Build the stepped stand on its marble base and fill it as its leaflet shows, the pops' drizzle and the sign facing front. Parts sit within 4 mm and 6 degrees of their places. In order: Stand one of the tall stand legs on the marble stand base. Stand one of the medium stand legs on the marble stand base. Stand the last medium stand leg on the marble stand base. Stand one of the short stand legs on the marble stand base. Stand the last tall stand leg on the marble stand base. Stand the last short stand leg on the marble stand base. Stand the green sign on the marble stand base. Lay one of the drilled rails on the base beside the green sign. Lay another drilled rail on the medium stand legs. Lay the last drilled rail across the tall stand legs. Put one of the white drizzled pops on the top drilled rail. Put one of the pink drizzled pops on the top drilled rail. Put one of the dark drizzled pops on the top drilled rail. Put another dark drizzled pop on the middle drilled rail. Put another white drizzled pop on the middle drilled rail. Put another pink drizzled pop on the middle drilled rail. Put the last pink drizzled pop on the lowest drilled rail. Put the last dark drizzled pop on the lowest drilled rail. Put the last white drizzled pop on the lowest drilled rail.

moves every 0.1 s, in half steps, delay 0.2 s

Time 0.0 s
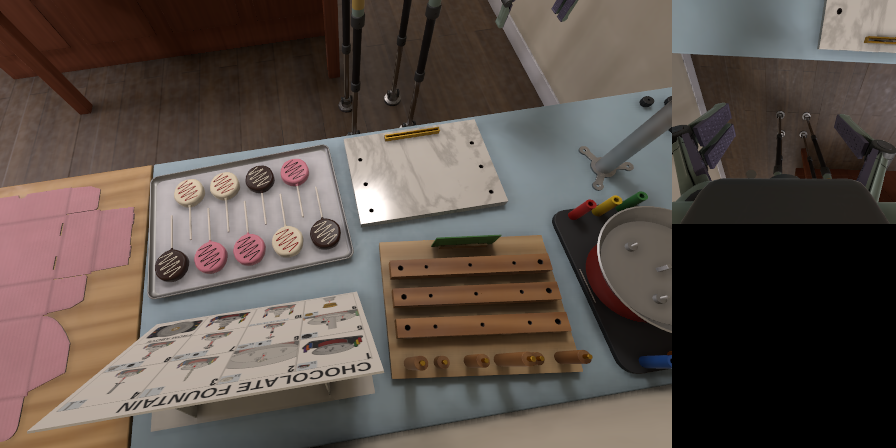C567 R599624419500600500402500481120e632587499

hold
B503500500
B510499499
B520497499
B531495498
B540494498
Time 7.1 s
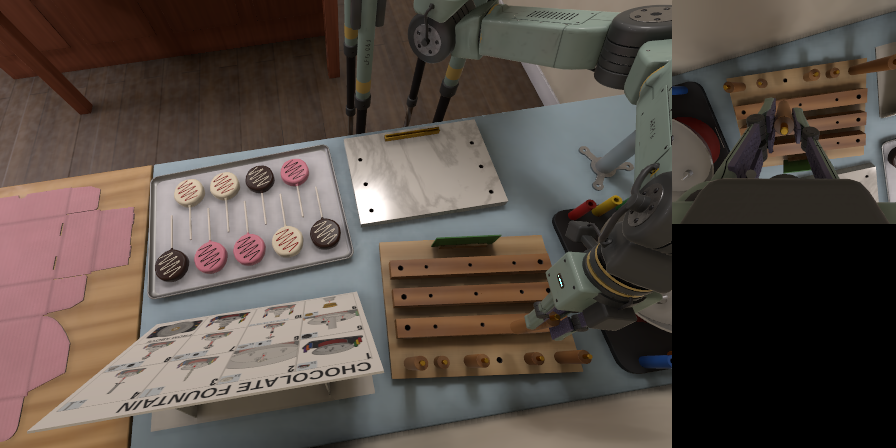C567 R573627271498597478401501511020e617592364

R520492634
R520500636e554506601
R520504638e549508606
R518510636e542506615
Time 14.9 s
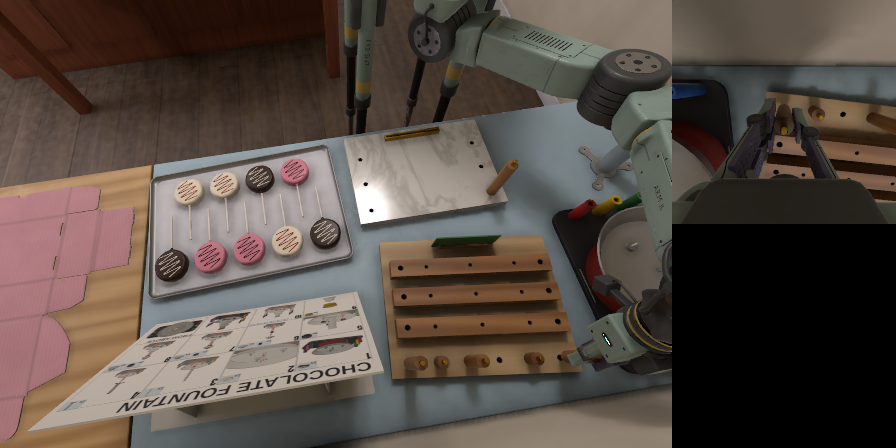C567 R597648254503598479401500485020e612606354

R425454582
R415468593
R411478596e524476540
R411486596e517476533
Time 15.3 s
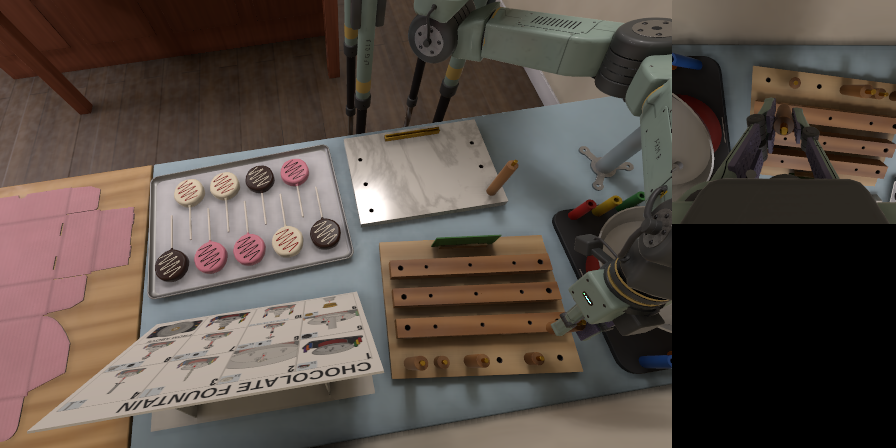C567 R583638269504597478401501485020e618599362

R411490596e512478528
R411492598e507478523
R411494596e502478516
R411496596e498492502
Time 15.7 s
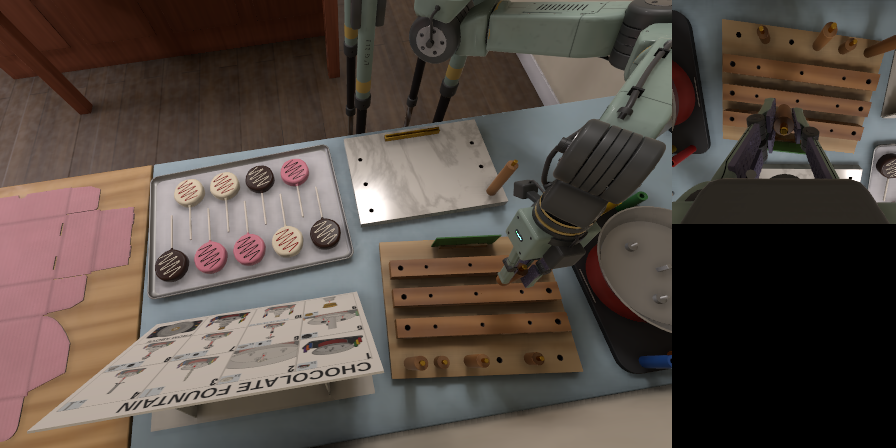C567 R564636289504598478401501485020e621593369

R409498598e494510485
R409500598
R407502597
R409506598
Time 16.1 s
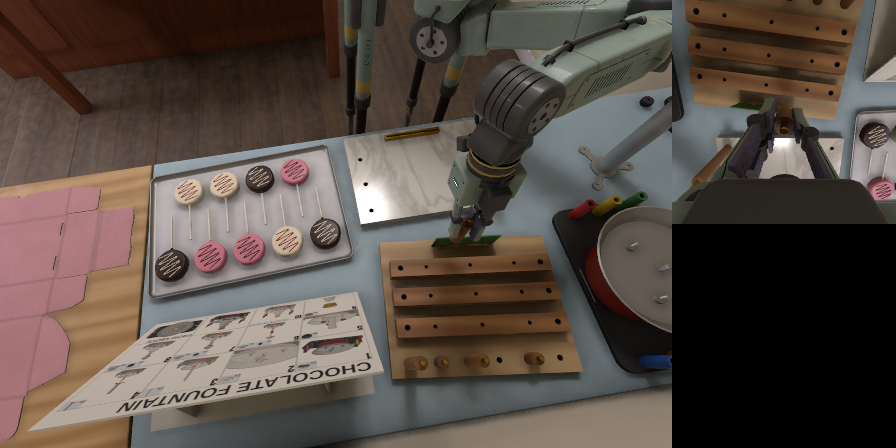C567 R546635309504598478401500485020e620592368

R409510598e463490464
R411514596e454500453
R409520596
R416532589e438500442
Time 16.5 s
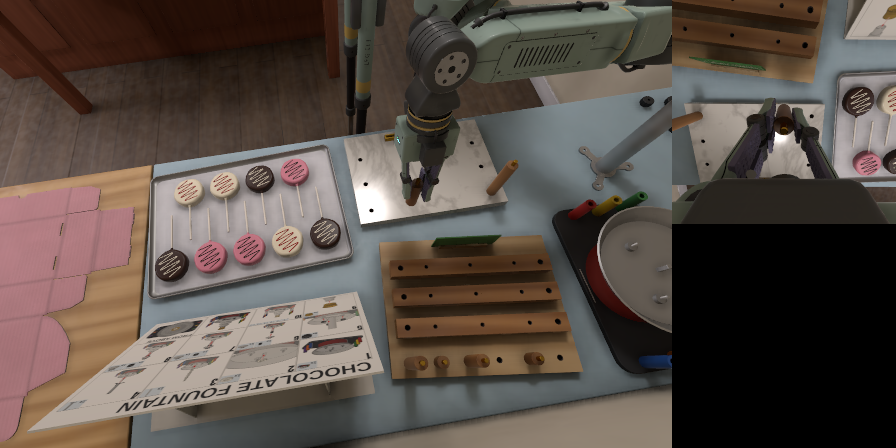C567 R527637329504598478401501485020e613590361

R430540577e438516440
R452544551e456520455
R474542528
R490530511
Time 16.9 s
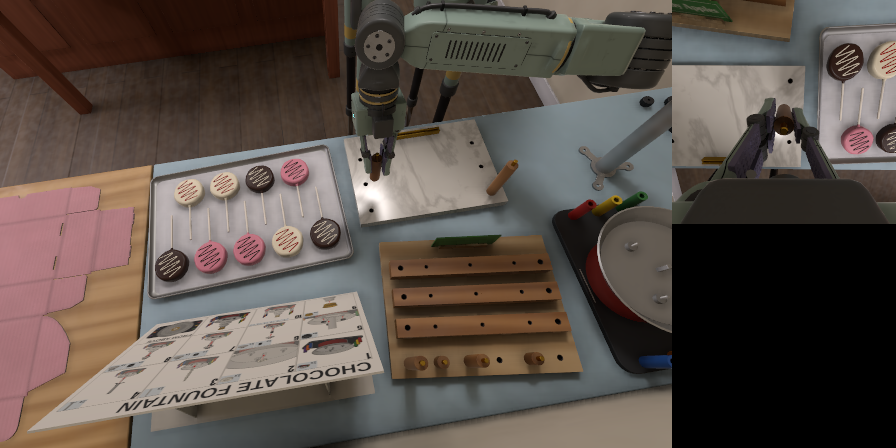C567 R513645345504598479401501485020e601590351

R495520503
hold
R500502500
hold
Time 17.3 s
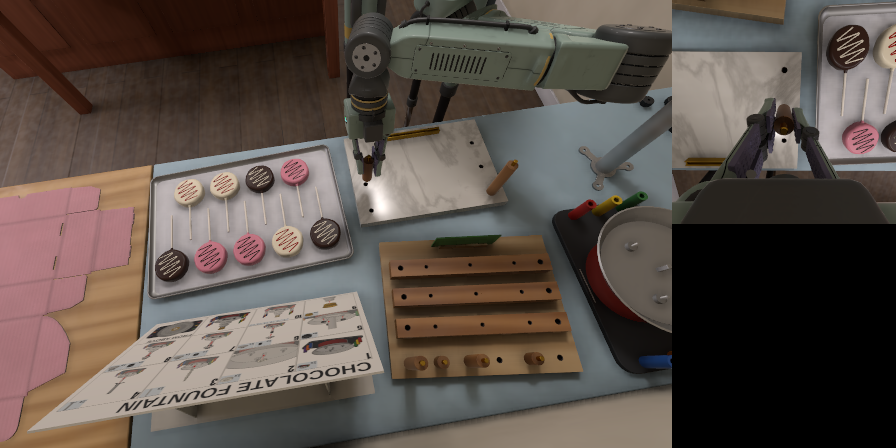C567 R511650346503598479401500485020e599592349

hold
R499512504498500500500
R499522506
R499522506
R498520502
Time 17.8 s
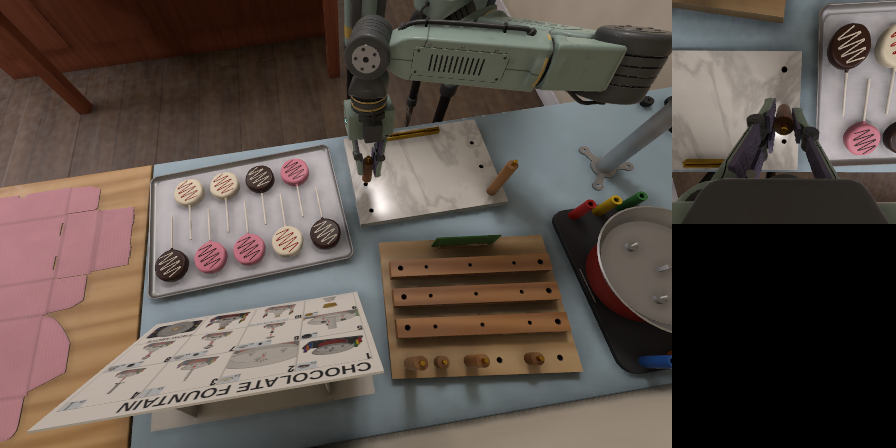C567 R511652347504598478401500485020e599592349

R498526500
R498530500
R500520500
hold
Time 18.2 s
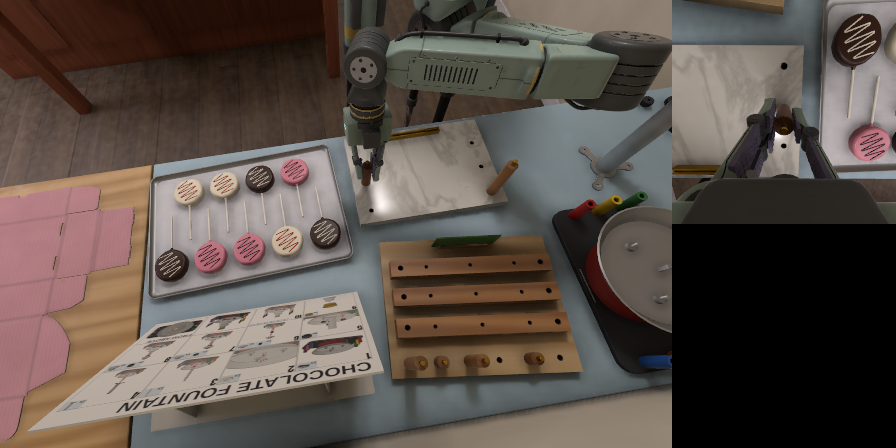C567 R511657347503598478401500485020e599594348

hold
R500502500500500500515
hold
hold
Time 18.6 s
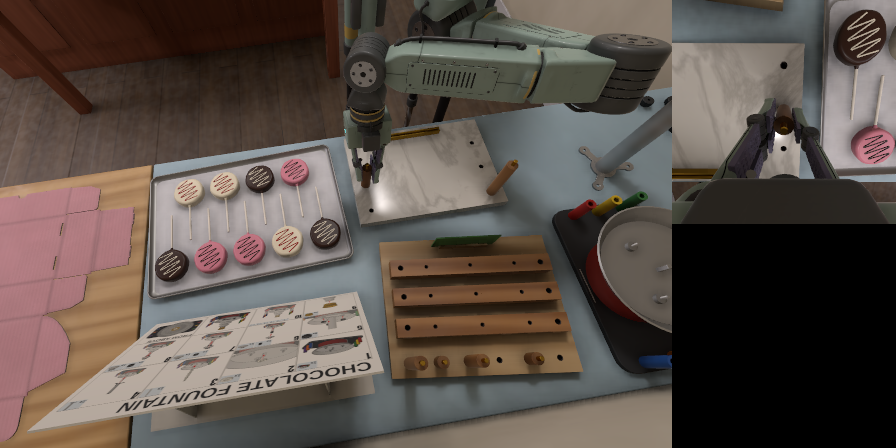C567 R511658347503598478401500485021e599595347

hold
hold
hold
hold
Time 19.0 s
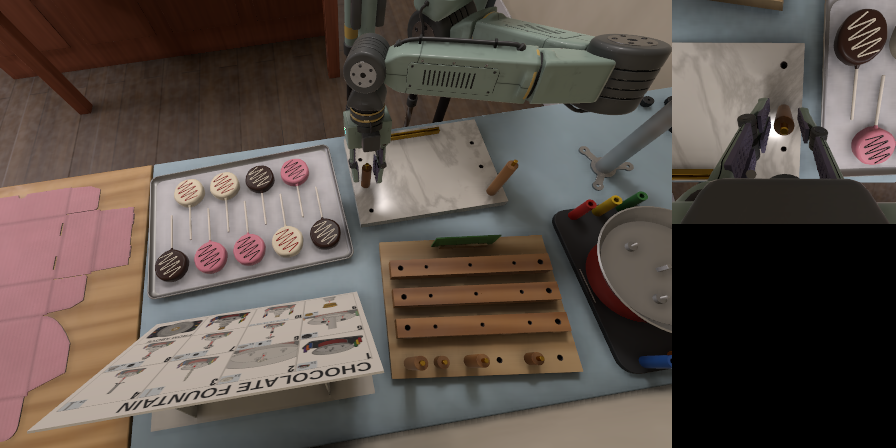C567 R511658347503598478401500485035e599595347

hold
R500478500
R503456494502502500500
R512440473504504499500
R524440445506506499500e529498521
R539450417506508499500
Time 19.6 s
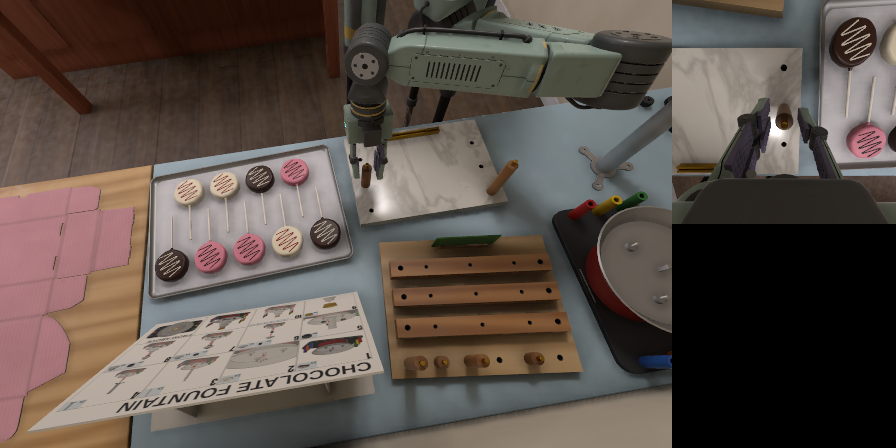C567 R512650345503598479401500486035e600594349

R550466396508510499500
R555478387508510499500
R556486383506508499500e519526505
R556492385506508499500e510518501
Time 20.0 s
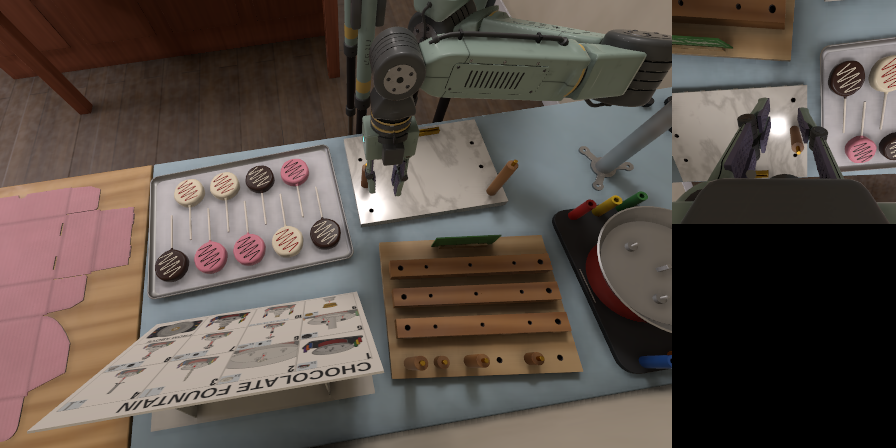C567 R522642325502599486400501493035e607598352

R556496381506508499500e501518494
R554500383504508499500e496518489
R554502383504508499500e486514484
R556504383504508501500e477510478
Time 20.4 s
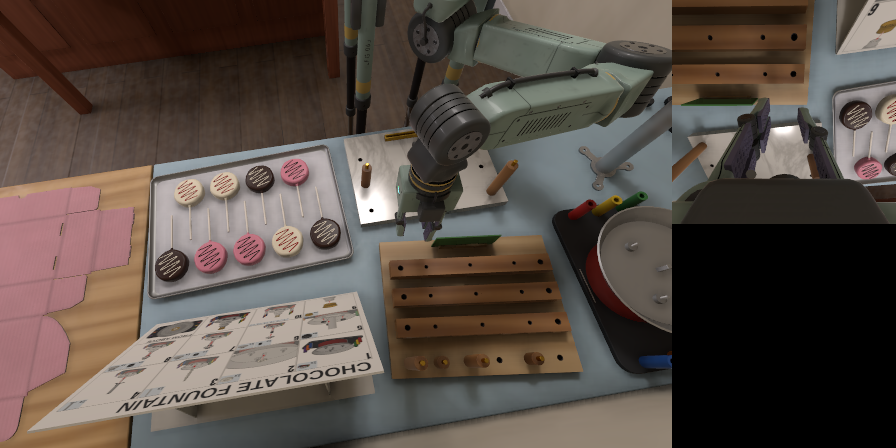C567 R532641304501600491400501498035e608602352

R554504383504508501500e468510473
R556504379504508499500e454506467
R554506385504508499500e443500463
R553506387502508498500
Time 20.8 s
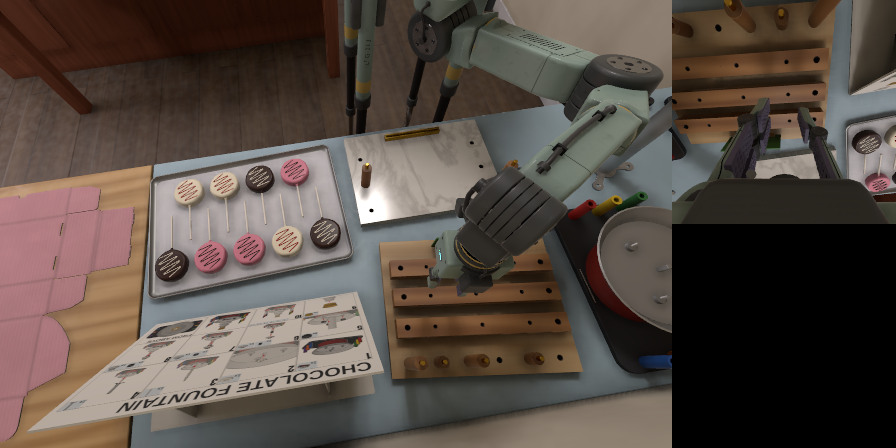C567 R545641276500600496400500505035e601605345

R548506396502508500500
R536510418
R522512445500504498500
R512506472
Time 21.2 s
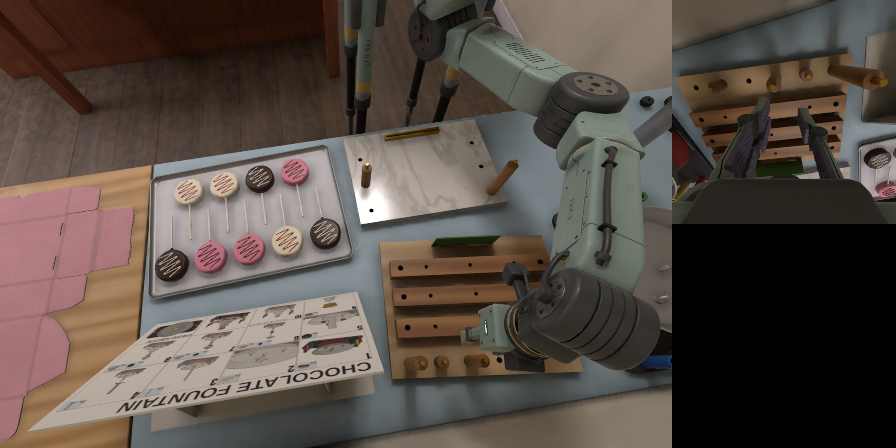C567 R554642257499600500400499510035e589605339

R502502488
hold
hold
hold
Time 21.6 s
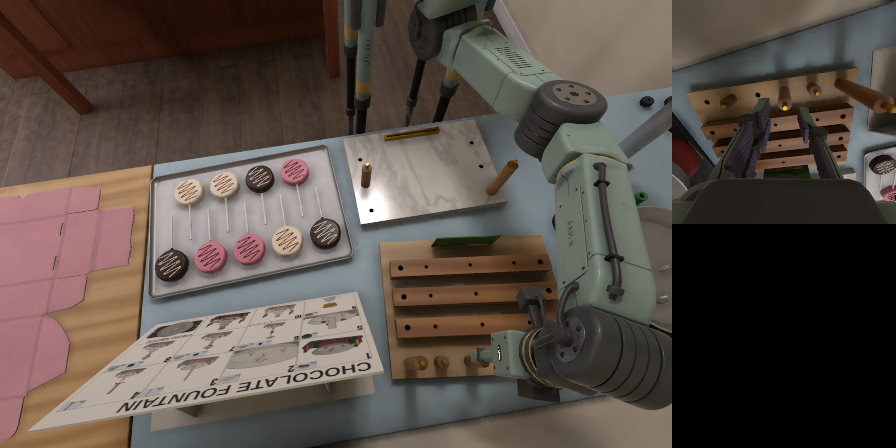C567 R557643252500600500401500511035e581606335

hold
R501512496
R499526494
R499544496
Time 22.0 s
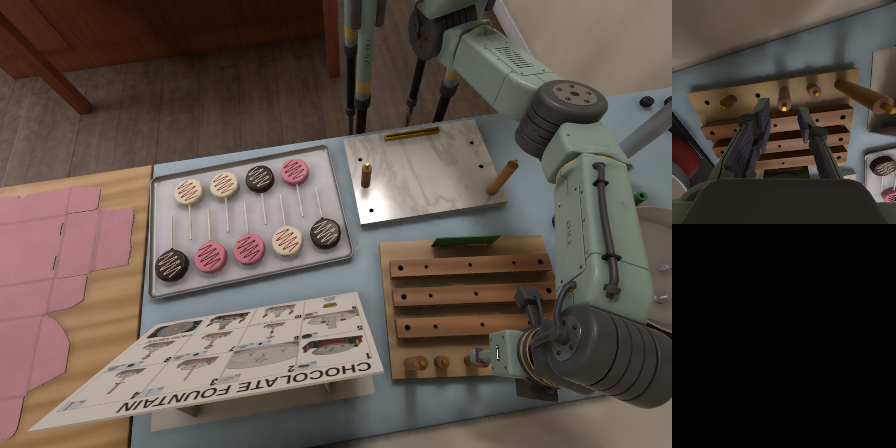C567 R556644251500600500401500511035e581606335

R498554498e516522502
R500556500
R500546500
R500526500
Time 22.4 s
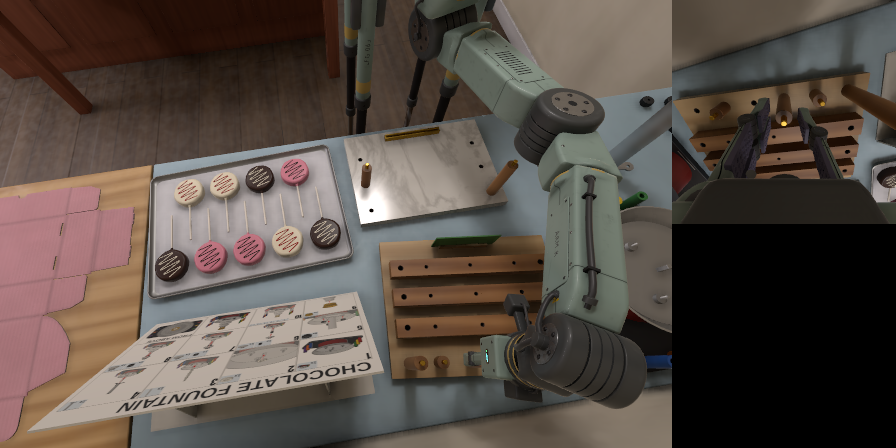C567 R556655251500600500401500511035e584611335

hold
hold
R500498500500500500464
R500500500
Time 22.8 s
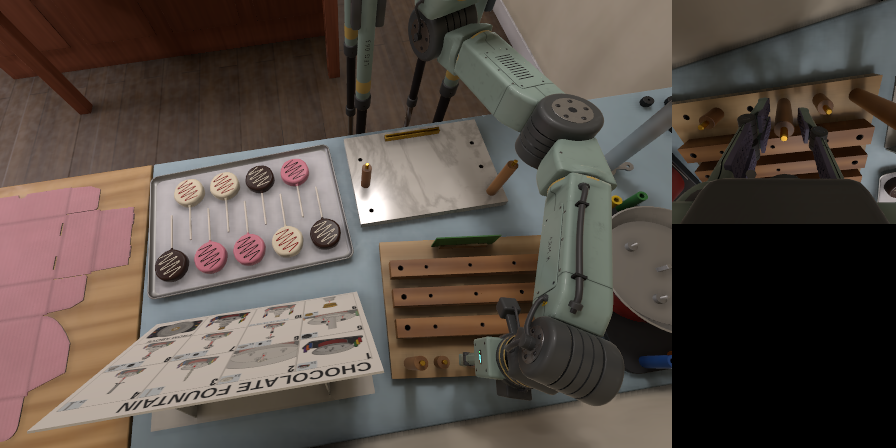C567 R556658251500600500401500511035e585613335

hold
hold
hold
hold
